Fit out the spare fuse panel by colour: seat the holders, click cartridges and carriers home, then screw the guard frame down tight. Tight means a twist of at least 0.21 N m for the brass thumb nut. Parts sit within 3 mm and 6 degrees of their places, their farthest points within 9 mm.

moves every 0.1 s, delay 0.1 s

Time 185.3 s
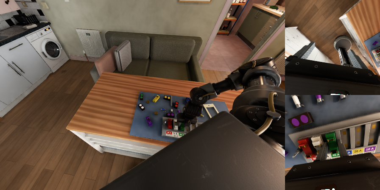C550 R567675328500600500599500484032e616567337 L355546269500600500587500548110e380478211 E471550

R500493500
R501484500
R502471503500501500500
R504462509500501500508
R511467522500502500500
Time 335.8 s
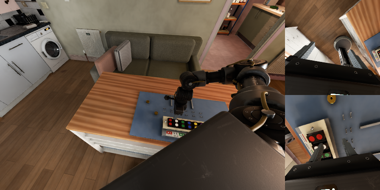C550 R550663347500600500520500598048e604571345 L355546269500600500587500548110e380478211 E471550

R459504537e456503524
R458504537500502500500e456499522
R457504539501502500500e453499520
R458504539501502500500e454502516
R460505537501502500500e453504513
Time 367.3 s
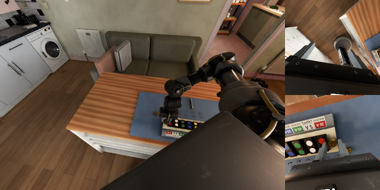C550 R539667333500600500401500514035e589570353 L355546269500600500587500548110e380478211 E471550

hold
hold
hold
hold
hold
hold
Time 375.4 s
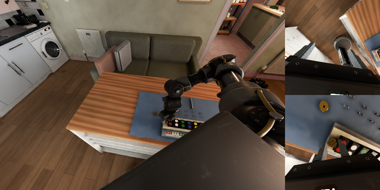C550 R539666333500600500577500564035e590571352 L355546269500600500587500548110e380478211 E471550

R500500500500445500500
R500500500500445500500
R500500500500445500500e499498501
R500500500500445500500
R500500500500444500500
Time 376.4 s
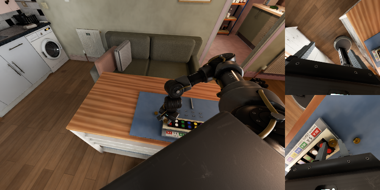C550 R539667333500600500412500547035e590571353 L355546269500600500587500548110e380478211 E471550

hold
hold
R500500500500500500465
hold
R500501500
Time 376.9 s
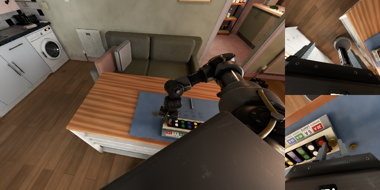C550 R539667333500600500406500535033e590571353 L355546269500600500587500548110e380478211 E471550

hold
hold
hold
R500501500500503500500
R500501500500517500500
R500501500500531500500e499499501
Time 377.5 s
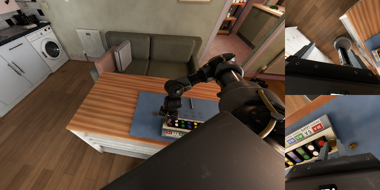C550 R539667333500600500408500539027e590571353 L355546269500600500587500548110e380478211 E471550

R500501500500539500500
R500501500500541500500
R500501500500542500500
R500501500500542501500
R500501500500541501500
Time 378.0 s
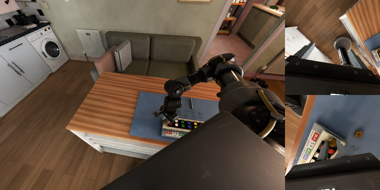C550 R539667333500600500454500589027e590571352 L355546269500600500587500548110e380478211 E471550

R500501500500541500500e500499501
R500500500500542500500
R500500500500542500500
R500500500500542500500
R500500500500541500500
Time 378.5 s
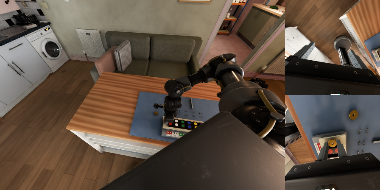C550 R539667333500600500517500599027e590571352 L355546269500600500587500548110e380478211 E471550

R500500500500540500500
R500500500500540500500e500500500
R500500500500541500500
R500500500500541500500
R500500500500541500500
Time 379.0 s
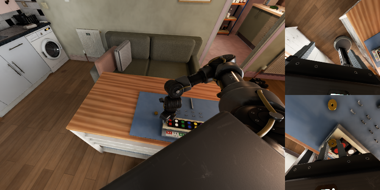C550 R539667333500600500583500556027e590572352 L355546269500600500587500548110e380478211 E471550

R500500500500539500500e500500500
R500500500500530500500
R500500500500520500500
R500500500500515500500
R500500500500513500500
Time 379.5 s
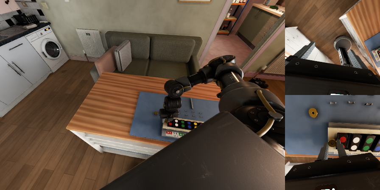C550 R539667333500600500600500506027e591573352 L355546269500600500587500548110e380478211 E471550

R500500500500513500500
R500500500500515500500
R500500500500524500500e500498501
R500500500500534500500
R500500500500540500500
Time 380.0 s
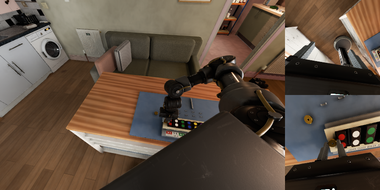C550 R539667333500600500598500479027e591572352 L355546269500600500587500548110e380478211 E471550

R500500500500541500500
R500500500500541500500
R500500500500539500500
R500500500500530500500e500498501
R499500499500520501500
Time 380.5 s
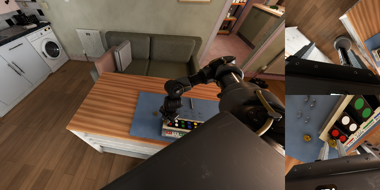C550 R539667333500600500561500421027e591573351 L355546269500600500587500548110e380478211 E471550

R499500499500515500500
R500500500500499500500
hold
hold
hold
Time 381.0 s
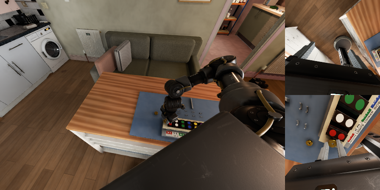C550 R539667333500600500548500413026e591573352 L355546269500600500587500548110e380478211 E471550

hold
R500500500500503500500
R500500500500507500500
R500500500500509500500
R500500500500509500500
R500500500500506500500
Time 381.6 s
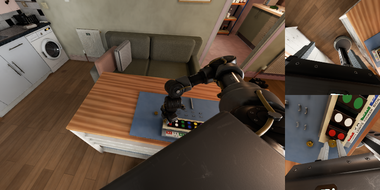C550 R539667333500600500542500409026e591573351 L355546269500600500587500548110e380478211 E471550

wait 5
R499501500
hold
hold
R499501500500506500500
R499501500500512500500
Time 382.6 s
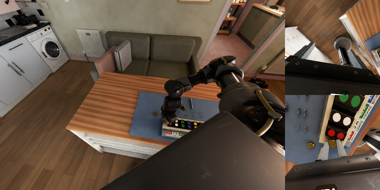C550 R539667333500600500536500407026e591573352 L355546269500600500587500548110e380478211 E471550

R499501500500515500500
R500501500500514500500
R500501500500510500500
hold
hold
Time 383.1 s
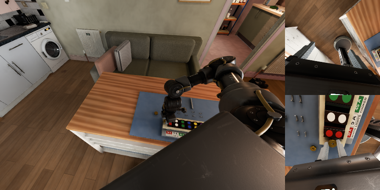C550 R539667333501600500520500402026e591573352 L355546269500600500587500548110e380478211 E471550

R500501500500501501510
R500501500500501501509
hold
hold
R500498500
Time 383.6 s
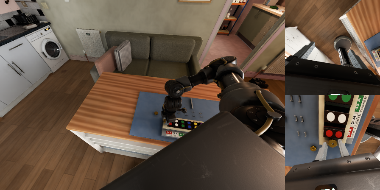C550 R539667333500600500519500402035e591573351 L355546269500600500587500548110e380478211 E471550

R499490501
R497484504500499500500
R492487512500493500500
R488496521500486499506
R484503527500482500500e486494507
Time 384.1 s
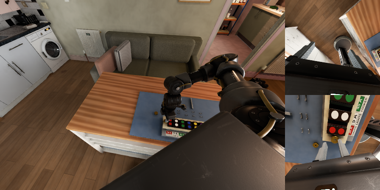C550 R537662336500600500525500403035e591571352 L355546269500600500587500548110e380478211 E471550

R484506528500481500500e485498506
R484507528500481500500e484499506
R484508527500481500500e485502505
R485510525500482500500e485502505
R487512522500484500500
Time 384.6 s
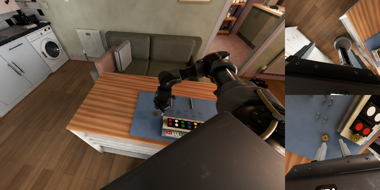C550 R528666350500600500556500417041e583570355 L355546269500600500587500548110e380478211 E471550

R491511515501490500500
R496509508
R499505503
hold
hold
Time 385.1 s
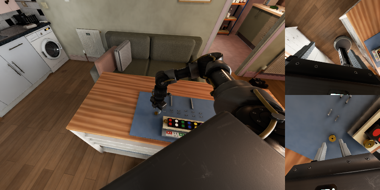C550 R525670356500600500565500424041e578572356 L355546269500600500587500548110e380478211 E471550

hold
hold
R500508500
R500516500499501500500
R501521500
R500520500
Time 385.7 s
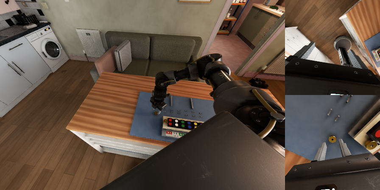C550 R525673356500600500565500424041e578574356 L355546269500600500587500548110e380478211 E471550

R500516500
R500510500
hold
R500501499
hold
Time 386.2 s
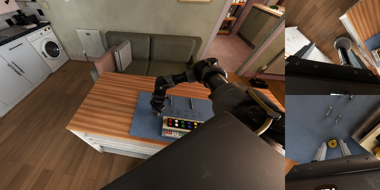C550 R525680356500600499564499424041e576578355 L355546269500600500587500548110e380478211 E471550

R500500500500500501460
hold
hold
hold
hold
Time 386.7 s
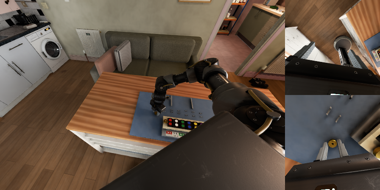C550 R525680356500600499564500424027e577578355 L355546269500600500587500548110e380478211 E471550

hold
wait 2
R500490499
R502479499
R507469497501498500500
R514465494500494499500
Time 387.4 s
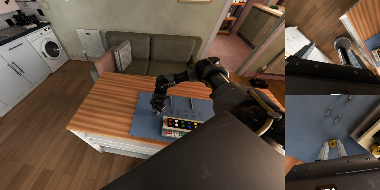C550 R526676356499600500564500424026e578576355 L355546269500600500587500548110e380478211 E471550

R524469490500489499500
R532478486500484500500
R538488484500482500500
R539492483499481500500e537487485
R539494483499481500500
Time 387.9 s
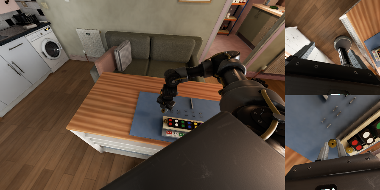C550 R538663350500600500579500439026e593567352 L355546269500600500587500548110e380478211 E471550

R539495483500481500500
R540495483500481500500
R540495483500481500500
R540495483500482500500
R540495483500482500500
